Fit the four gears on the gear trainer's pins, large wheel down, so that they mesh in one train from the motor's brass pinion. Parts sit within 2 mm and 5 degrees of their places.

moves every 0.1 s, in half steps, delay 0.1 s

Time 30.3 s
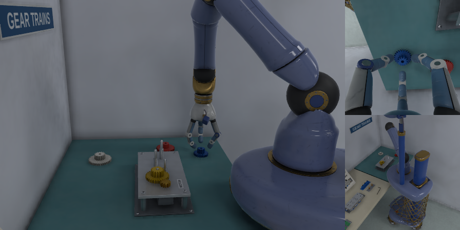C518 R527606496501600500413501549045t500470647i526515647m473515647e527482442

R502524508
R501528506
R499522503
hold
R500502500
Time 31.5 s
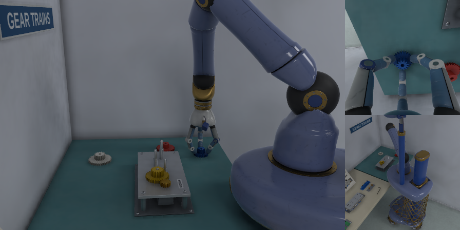C518 R527611498500600500413500549037t500474647i523513647m476514647e525486446

Rt500505500i496498500m504498500
Rt500505500i496498500m504497500
Rt500505500i496498500m504497500
Rt500505500i496498500m504497500
Rt500502499i499499499m501499499
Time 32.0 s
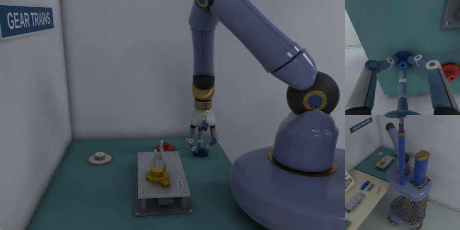C518 R527611498500600500413500549025t500481647i518511647m481511647e525486446

Rt500506497i493495496m507496496
Rt500511495i487492493m513492493
Rt500513493i484490491m516491491
Rm515491492
hold
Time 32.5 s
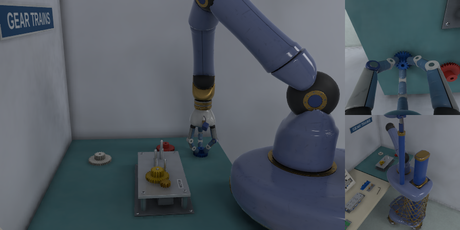C518 R527611498500600500413500549021t500483647i516510646m484510646e525486446

Ri486490492m513491493
hold
R500498500
R499486498
R498470496
R495452489e513474463
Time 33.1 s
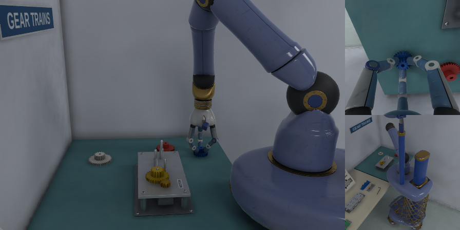C518 R527610498500600500413500549021t500483646i516510646m484510645e526485445

R489438483e518468451
R489444481e518470455
R492460484e515478468
R494478492e507490483
Re502498495
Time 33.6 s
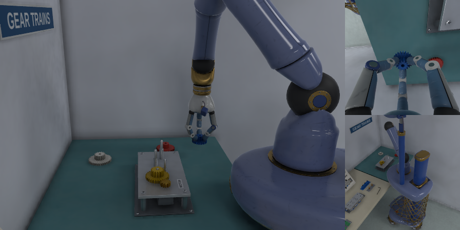C518 R525597494500600500413500549021t500483646i516510646m484510645e531477435

R500500500
hold
R498498496500502500500i487489492m513490493
R490492480500506500500
R479486461498510501500
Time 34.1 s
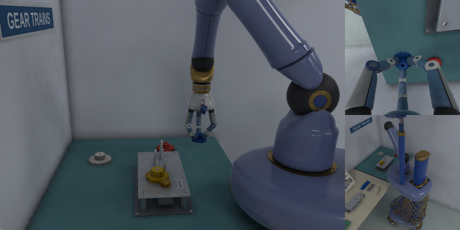C518 R525596493501600500413501549021t500483646i516510646m484510645e531477434

R467478438498512501500
R457472421500512500500e519482426
R452470412500514500500e523484420
R451470408498516501500e526486425
R452472410497516499500
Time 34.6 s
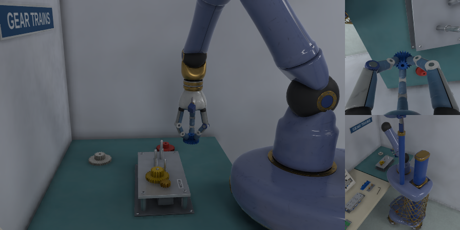C518 R515590475500600500419500559021t500482646i516509646m484510645e536473418

R452474410497514499500
R451476408498514501500
R452480410498516501500m512490494
R457490421497516499500e511510450
R464500435497514499500e501514457
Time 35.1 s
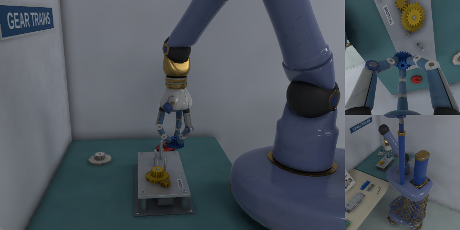C518 R502583450500600499428501570021t500482646i516509646m484509646e543471401

R477512458498512501500e494512474
R490518480498510501500e488510488
R497514495
R500504500498502501500t500514494i488489493m512490493
hold
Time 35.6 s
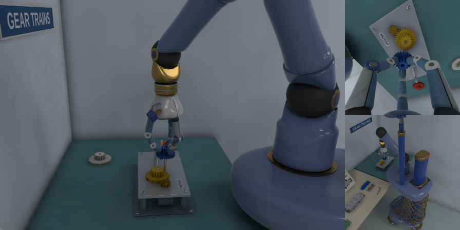C518 R497585440501600497436503577021t500482646i516509645m484509646e542474394

hold
R498504501502500499500
R497510499503500496500
R497514499
R500514500
